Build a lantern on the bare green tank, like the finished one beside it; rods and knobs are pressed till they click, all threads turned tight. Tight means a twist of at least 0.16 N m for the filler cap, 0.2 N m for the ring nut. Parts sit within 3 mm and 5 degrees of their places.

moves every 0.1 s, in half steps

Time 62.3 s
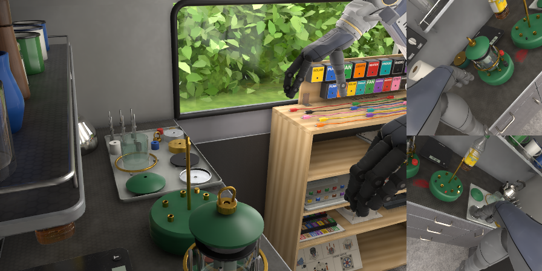C523 R564553443500600500400500497096t515488623i521606624m504606625r487607622l472604602e643553468 L560557345500600500600500503096t515512623i521394624m504394625r487393622l472396602e590518268

R503498497 L503498497
Lm500502500
Li498500500m500519499r500511501l500502501
Li496500500m500544485r500542494l502524507
L501500498i495500500m501555462r502563467l506554496
Lm502540457r503550448l507561468
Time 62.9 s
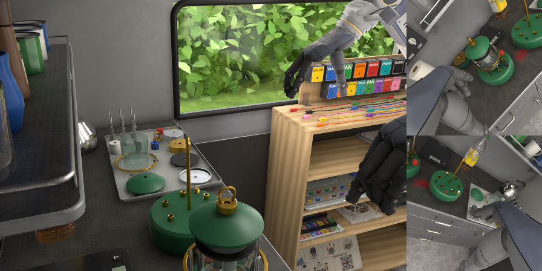C523 R564553443500600500400500497096t515488623i521606624m504606625r487607622l472604602e643553468 L560557345500600500600500503080t515512623i517394624m504439609r488438613l474424609e590518268

Li498500500m502517469l505538455
Lm501504488l501511465
Lm500501494l500500486
Lm500500495r500499495l501500495
Rm500498500 Ll501499497
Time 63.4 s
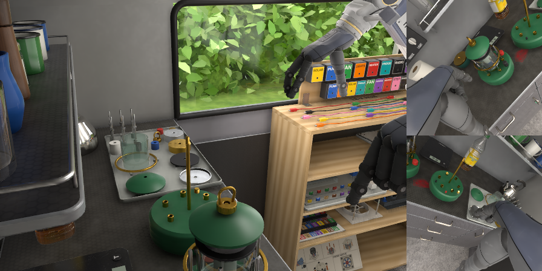C523 R564553443500600500400500497096t515488623i521606624m504606625r487607622l472604602e643553468 L560557345500600500600500503072t515512623i515394624m506456576r490460569l479462562e590518268

Ri498500500m500481499r500489501l500498501 Ll500499497
Ri496500500m500456485r500458494l502476507 Lr500500499l500499499
Ri495500500m502445462r502437467l506446496
Rm502460456r503450448l507439468
Ri498500500l505462455
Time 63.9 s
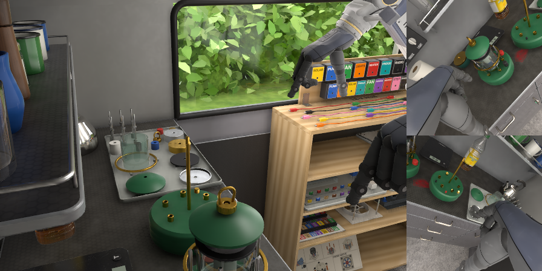C523 R564553443500600500400500497073t515488623i516605624m505547590r489543590l477549597e643553468 L560557345500600500600500503072t515512623i515394624m506456574r490459566l479461560e590518268

Rl501489465
Rm500499494l500500486
Rm500500495r500501495l501500495
Rl501501497 B500498501
Rr500500498l501500498 B501493504
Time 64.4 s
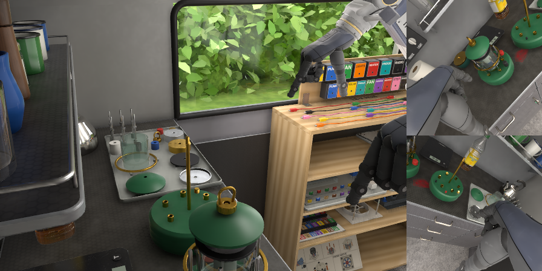C523 R564553443500600500400500497072t515488623i515605624m506544574r490540567l479538561e643553468 L560557345500600500600500503072t515512623i515394624m506456574r490459566l479461560e590518268

Rr500500499l500501499 B503486507
B504479510
R499502506 B505473514
B506467517
B507462520
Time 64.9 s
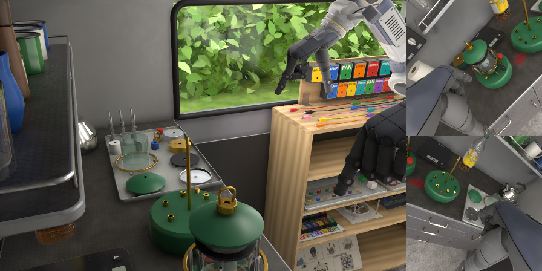C523 R558553449500600500400500493072t515488623i515605624m506543574r490540566l479539560e635553479 L558557350500600500600500507072t515512623i515394624m506456574r490459566l479461560e591518276

B508456522
B509452525
B510448527
B511444529
B512441530
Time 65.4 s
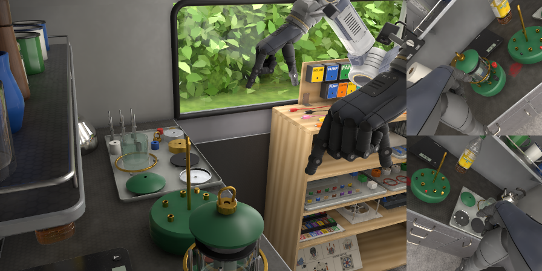C523 R540553465500600500402500482072t515488623i515605624m506543574r490540566l479539560e615553501 L551557367500600500598500518072t515512623i515394624m506456574r490459566l479461560e592518296

B512439532
B512438532
B512437533
B513438533
B513438532
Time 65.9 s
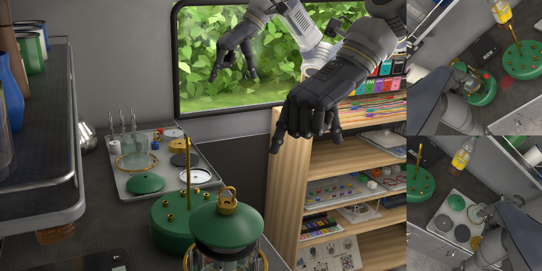C523 R517553481500600500405500470072t515488623i515605624m506543574r490540566l479539560e587553527 L541557386500600500595500530072t515512623i515394624m506456574r490459566l479461560e591518319

B512439531
B511442530
B511445529
B510448527
B509452525
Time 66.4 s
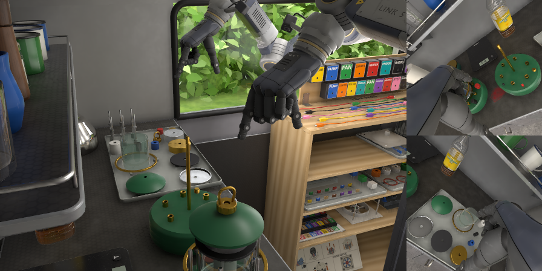C523 R497553493500600500408500460072t515488623i515606624m506543574r490540566l479539560e559553547 L530557400500600500592500540072t515512623i515394624m506456574r490459566l479461560e586518341

B508457522
B507462519
B506468517
L505498498 B505474514
B504480510
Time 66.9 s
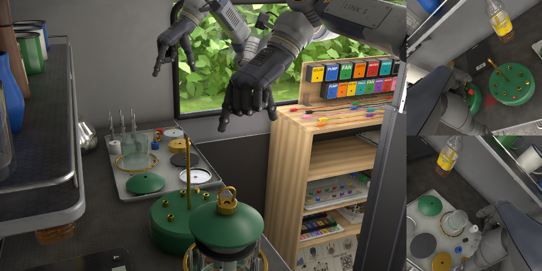C523 R480553500500600500412500453072t515488623i515606624m506543574r490540566l479539560e540553557 L521557410500600500588500547072t515512623i515394624m506456574r490459566l479461560e583518354

B502487507
B501494504
hold
hold
hold
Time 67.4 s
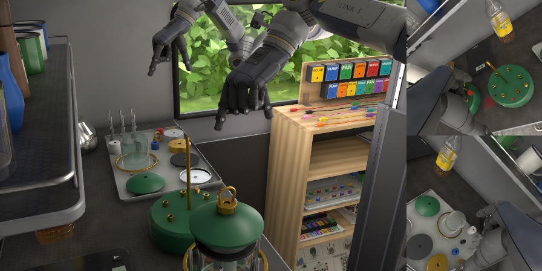C523 R478553500500600500413500451072t515488623i515606624m506543574r490540566l479539560e537553559 L520557411500600500587500549072t515512623i515394624m506456574r490459566l479461560e582518356

hold
hold
hold
hold
hold
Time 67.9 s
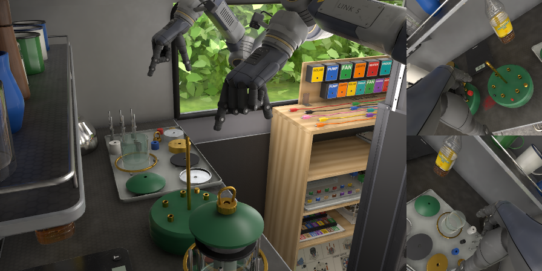C523 R477553501500600500413500452072t515488623i515606624m506543574r490540566l479539560e537553559 L519557411500600500587500549072t515512623i515394624m506456574r490459566l479461560e582518357

R486512502502498501500t500505501i500496501 L516512483498506505500t500495501i500504501
R465532508504496502500t500512501i500489501 L527530470493514515500t500488502i500511502
R456562510505494504500t500512501i500488501 L530552463490522526500t500488501i500512501
R450586512506492505500t500513500i500487500 L532570464486532535500t500488500i500513500e598552444
R449600514508490506500t500512500i500487500 L535578468486538540500t500490500i500511500e621558448
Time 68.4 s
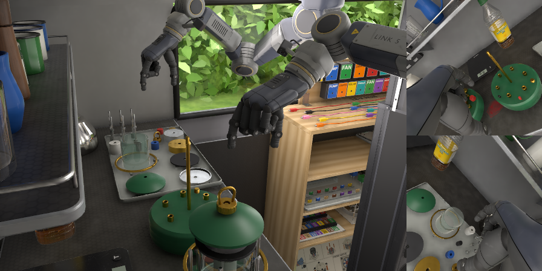C523 R467566503498600503415500447051t515501624i515592625m506543574r490540566l479539560e539559557 L524568404481598493593520532051t515499625i515409625m506456574r490459566l479461560e597527347

R451604515508488506500t500513500i500487500 L533578471490538542500t500489500i500512500e639570460
R456598515507488508500t500513500i500487500 L530576472494536541500t500488500i500512500e662594482
R458588514507490508500t500511500i500488500 L527572475497534540500t500489500i500512500e680614514
R465576515506494505500t500509500i500490500 L522570477500532539500t500490500i500511500e672610546
R469566514505494504500t500508500i500496500 L519568478501530536500t500491500i500505500
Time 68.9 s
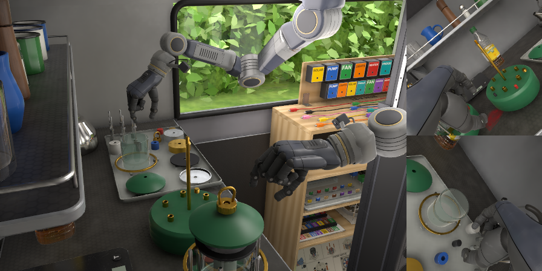C523 R455592507493599510420501439023t515520624i516572625m506543574r490540566l479539560e542567552 L530588397444583501583556500025t515482625i516427626m506456574r490459566l479461560e642553347

R474554512t500502500i499496500 L518564484501522522500t500501500
R480542511t500503500 L511554490499512511500t501487497i502516496m500500499r500500498l500500498
R486528507t500505499i500493499r500500499l500500499 L504534495t500497500i500502500m500500501r500501500l500500499
Rt502521494i503480494m500500498r500500497l500500498 Lt501484496i501513496m500500499r500500499l500500499
Rt500507499i501493499m501500500r500500499l500500499 Lt499503501i498493502m500500501r500500501l500500501
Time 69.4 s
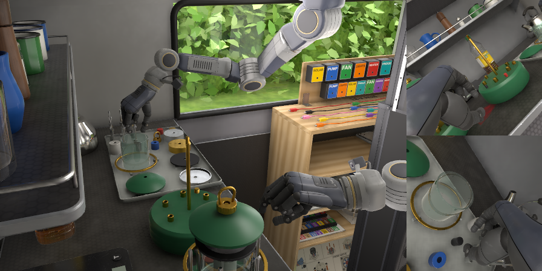C523 R449603509492599511421500438007t516530623i516561624m506543573r490540565l479539559e542569550 L532600395436576507576565492010t516471623i516437624m506456574r490460566l479461559e658568363

Rt500495501i499507501m500500501r500500501l500500501 L503498497
R504498502t499489503i498513503l500500501
hold
hold
Rt500499500 L503498499
hold
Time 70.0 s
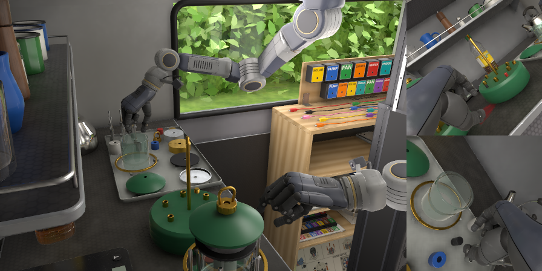C523 R449603510492599511421500438015t515526624i515568625m506543574r490540566l479539560e542569550 L532599395436576507576564492016t515475624i515431626m506456574r490460566l479461560e658568362

hold
hold
R501520503501500503500e504504500
R502544505e511510496
R503546503
R502536501 L503500499
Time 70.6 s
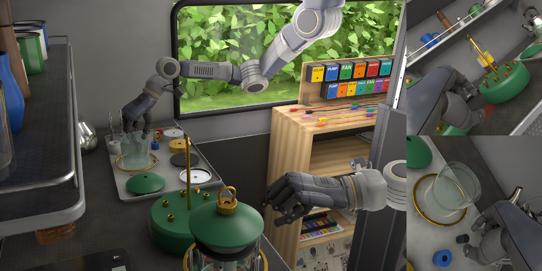C523 R449610510491599511421500438015t515526624i515568625m506543574r490540566l479539560e545571549 L532599395436576507576564492016t515475624i515431626m506456574r490460566l479461560e658568362

R502522501
R503510499
R503504499
hold
R502498501
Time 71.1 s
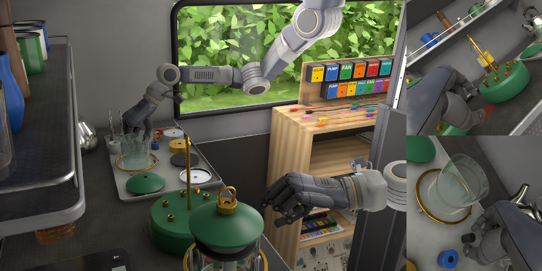C523 R449614510491599511421500438015t515526624i515568625m506543574r490540566l479539560e545573548 L533600394436576507576564492016t515475624i515431626m506456574r490460566l479461560e658568362

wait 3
R504496502
hold
hold
R503498499
hold
hold
Rt500504500i500496500
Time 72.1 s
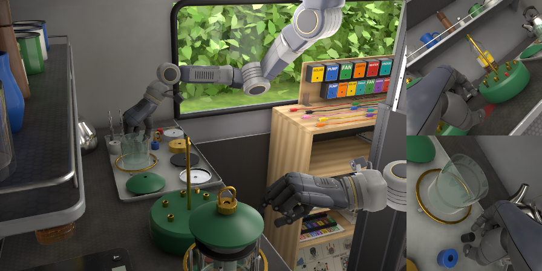C523 R449613510491599511421500438015t515526624i515568625m506543574r490540566l479539560e545573548 L533600394436576507576564492016t515475624i515431626m506456574r490460566l479461560e658568362

hold
Rt500504500i500496500
Rt500504500i500496500
Ri500496500
Rt500503500i500496500
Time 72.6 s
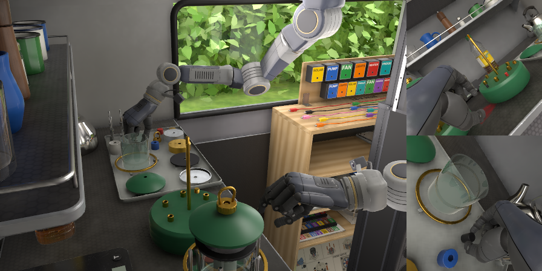C523 R449613510491599511421500438006t515531624i515562625m506543574r490540566l479539560e545573548 L533600394436576507576564492016t515475624i515431626m506456574r490460566l479461560e658568362

Rt499504500i500495500
Rt500504499i500496499
Rt501509497i502491497m500500497r500500497l500501498
Rt502514495i503487495l501500497
Rm500500497r500500497l501501497
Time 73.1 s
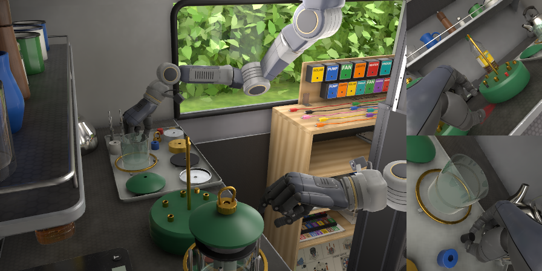C523 R449613510491599511421500438004t515533624i517560625m506543572r490540563l479539557e545573548 L533600394436576507576564492016t515475624i515431626m506456574r490460566l479461560e658568362

Rt501514496i501487496m500500497r500500497l501501498
Ri501486495m500500497r500500497l501500498
Rm500500497r500500497l500500498
hold
R503480499m500500497r500500497l500500498
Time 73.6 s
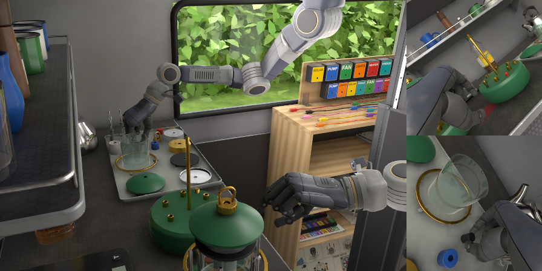C523 R449613510491599511421500438004t515533624i516560625m506544568r490540560l479540554e545573548 L533599394436576507576564492016t515475624i515431626m506456574r490460566l479461560e658568362

R503448497
R506416492500498500500t502514496m500500497r500501498l500501498
R512394483e473462521
R516384474500498500500m500501497r499501499l500501499e467454520
R521386463e463452514
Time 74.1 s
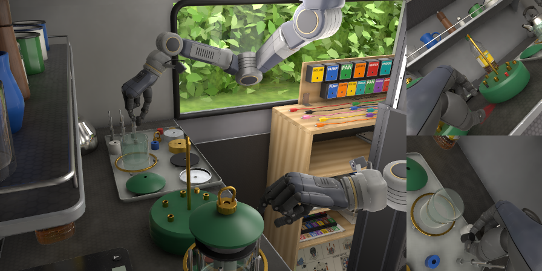C523 R452587506490599511422499437004t515533624i516560625m506544564r490541557l478541552e540565552 L533599395436576507576564492016t515475624i515431626m506456574r490460566l479461560e658568362

R525390450500498500500r499501499l500501499
R530396439500496500500
R536406431
R540414422501498498500r500502499e450450484
R544424414501496498500e449450477
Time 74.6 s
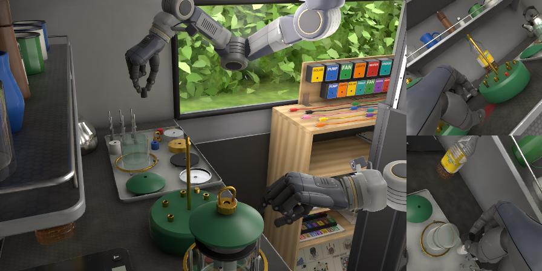C523 R461560487490599512424500435004t515533624i516560625m506545563r490543556l478542551e528552551 L532599394436576507576564492016t515475624i515431626m506456574r490460566l479461560e658568362

R548434410500496500500e448454465
R550444404e448458454
R551452398500498500500e449462444
R553462394500496500500e450460435
R554472393e455462431
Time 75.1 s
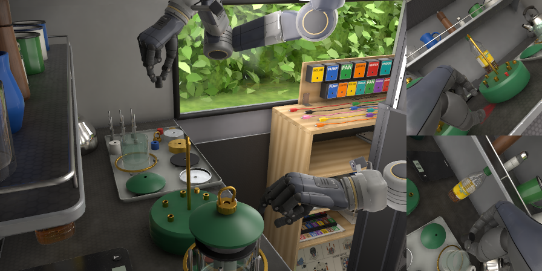C523 R475547459490599511426500433004t515533624i516560625m506545563r490543556l478542551e514540537 L533600394436576507576564492016t515475624i515431626m506456574r490460566l479461560e658568362

R554480393498498499500
R555488393498498499500
R555496393500496500500
R556506392e481478408
R554516393499498502500e489482409
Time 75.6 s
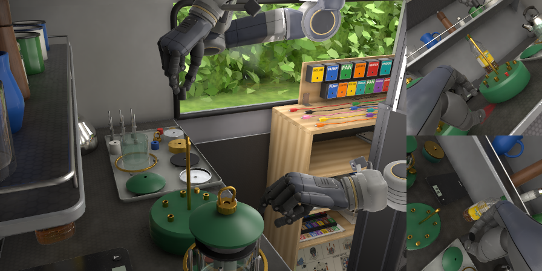C523 R491546428490599511427500431004t515533624i516560625m506545563r490543556l478542551e505532512 L533599394436576507576564492016t515475624i515431626m506456574r490460566l479461560e658568362

R553526394497496501500e498496409
R552538401e505506412
R550552406500498500500e512514417
R541570420e516526432
R532592440499498502500e517540457
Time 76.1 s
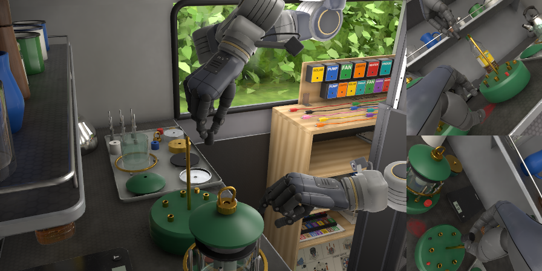C523 R503562402489599511429500430004t515533624i516560625m506545563r490543556l478542551e507534489 L533600394436576507576565492016t515475624i515431626m506456574r490460566l479461560e658568362

R518604464e516552483
R508610488498498499500e515558505
R501604503e512554517
R499588506e512546517
R500570504e510534511
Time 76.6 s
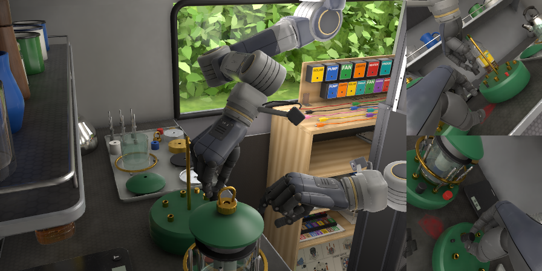C523 R505590399489599511430500429004t515533624i516560625m506545563r490543556l478542551e511548489 L533599394436576507576564492016t515475624i515431626m506456574r490460566l479461560e658568362

R501552503
R501534503
hold
hold
hold
hold
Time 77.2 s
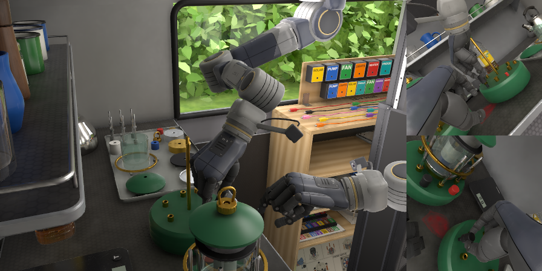C523 R505596399489599510430500429004t515533624i516560625m506545563r490543556l478542551e513552490 L533600394436576507576565492016t515475624i515431626m506456574r490460566l479461560e658568362

hold
hold
R501500503
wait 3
R498500504498500499500
R497504503499500497500
R498506504499500497500
R501508503
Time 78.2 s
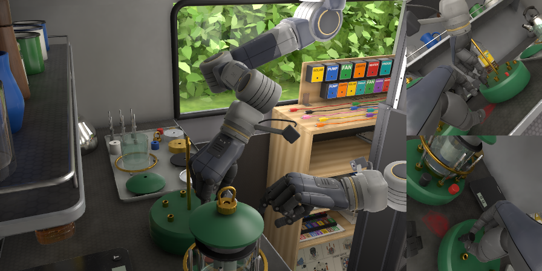C523 R504597399490599510430500429004t515533624i516560625m506545563r490543556l478542551e513553491 L533600394436576507576565492016t515475624i515431626m506456574r490460566l479461560e658568362

R501510503
R501512503
R501512503
R502508501
R502504501
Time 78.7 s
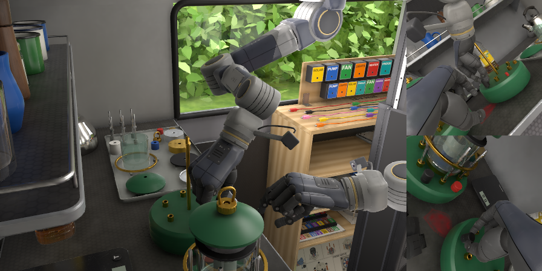C523 R504600399491599510430500429004t516533624i516560625m506545563r490543556l478542551e514554491 L533600394436576507576565492016t515475624i515431626m506456574r490460566l479461560e658568362

R501500503
hold
hold
R501500503500498500500t501510497i502490497
R501502503500496500500t500504499i500497499
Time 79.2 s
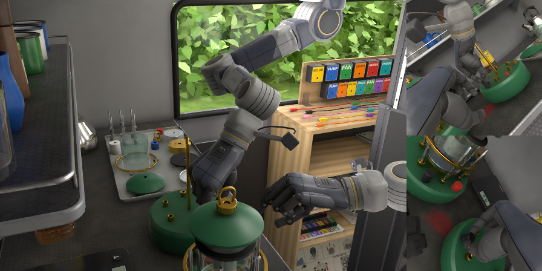C523 R504600399491599510430500429004t516533624i516560625m506545563r490543556l478542551e514555491 L533600394436576507576565492016t515475624i515431626m506456574r490460566l479461560e658568362

R501502503500500500500t500499500i500501500
R501500503500504500500t500498500i499502500
R501496503t500497500i500503500
R501488503t500496500i500504500
R503478503497500501500t500494500i500505500m500499505r500498504l501498503
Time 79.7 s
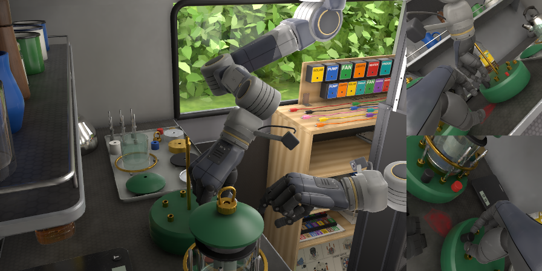C523 R504600399491599510429501429010t515530624i515564625m506545563r490543556l478542551e514554491 L533600394436576507576565492016t515475624i515431626m506456574r490460566l479461560e658568362

R507474508497500503500t500496500m500499504r500499503l500499503
R519480520497500503500m500499508r500498506l501498505e496496514
R530492527497500503500l500499503e497502521
R521502521m500501504r500500504
R507512508m500500502r500500502l500500502
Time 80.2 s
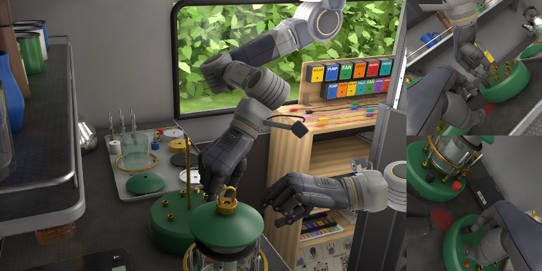C523 R509596403489599507429497429015t515526624i515568625m506543571r490541563l478540556e513555495 L533600394436576507576565492016t515475624i515431626m506456574r490460566l479461560e658568362

R501518503m500500502r500500502
R501524503m500500502r500500502
R505530504m500500502r500500502l501500502
R504534506
R504536506i500502501r500499501
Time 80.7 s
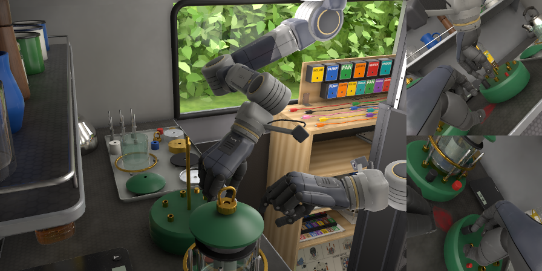C523 R509598403487599505429494429014t515526624i515567624m506543574r490541565l479539559e514556496 L533599394436576507576565492016t515475624i515431626m506456574r490460566l479461560e658568362

hold
Ri500503502
hold
R506532507t500498500i500506502
R504516506i500507502
R503496503t500498500i501507502
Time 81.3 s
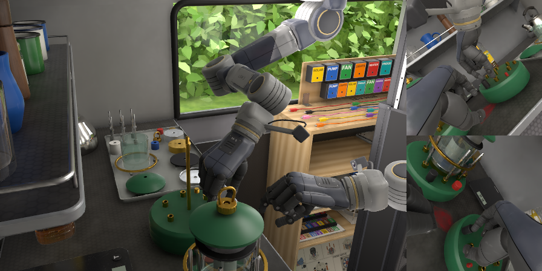C523 R509598403487599505430494429016t515524624i515569625m506543574r490540566l479539559e514557496 L533599394436576507576565492016t515475624i515431626m506456574r490460566l479461560e658568362

R499484502506500496500i501506502
R501472503e492480494
R517454512i499498499e490476498
R528440526500502500500i499496499e489478504
R522438557499508497500e490484526
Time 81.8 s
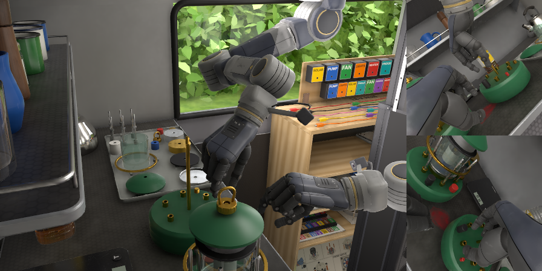C523 R512588406488599507429497430019t515524624i515572626m506543574r490540566l479539559e512552495 L533599394436576507576565492016t515475624i515431626m506456574r490460566l479461560e658568362

R507444585499514497500e492492551
R492458604499518497500e498502572
R480472612499520497500e504506588
R473484615499522497500e513508596
R471494616499522497500e525510599
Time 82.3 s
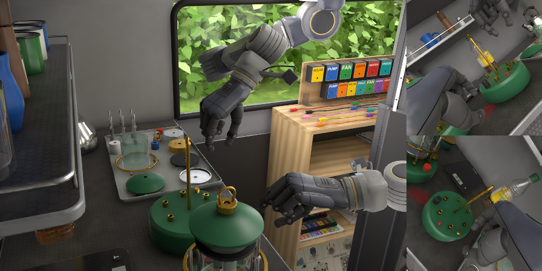C523 R508578433491599507418497443018t515523624i515571626m506543574r490540566l479539559e512552517 L533599394436576507576565492016t515475624i515431626m506456574r490460566l479461560e658568362

R467500615499522497500e536516604
R464502613499522497500e547516603
R462506612499522497500e558514599
R463508610499522497500e567514594
R463512609499520497500e575514585
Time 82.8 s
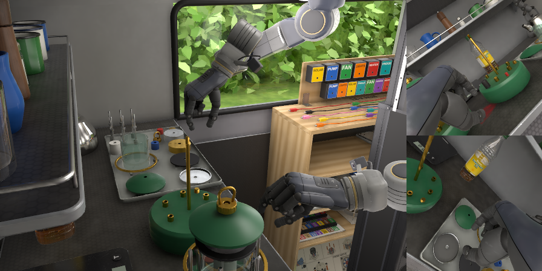C523 R498579465495600506408498461018t515523624i515571626m506543574r490540566l479539559e526557545 L533599394436576507576564492016t515475624i515431626m506456574r490460566l479461560e658568362

R461514610498522499500e581512577
R459516609498522499500e582510566
R457518608498522499500e580510552
R457520608498522499500e576510541
R458522606498522499500e567508531
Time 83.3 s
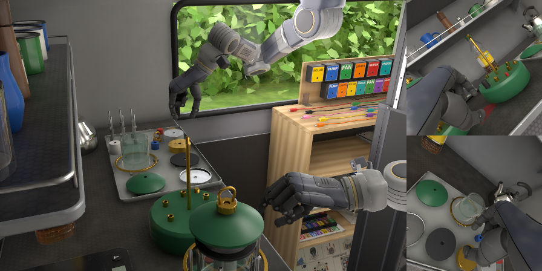C523 R487583492498600505402499479018t515523624i515571626m506543574r490540566l479539559e549560562 L533599394436576507576564492016t515475624i515431626m506456574r490460566l479461560e658568362

R458524606498520499500e558506522
R458526606497520501500e551506514
R457528603497522501500e538506509
R458530602497522501500e526504505
R458534595497520501500e519504502
